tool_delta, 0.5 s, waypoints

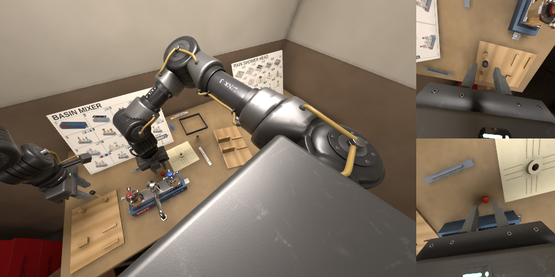R -219 580 275, 0 100 0, 87 0 49, 33. L -433 501 154, 0 100 0, 49 0 -87, 36. Base. Camera 641, 0 79 61, 100 0 0

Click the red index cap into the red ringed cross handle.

R502500547500500500500 L500500500 B500500500
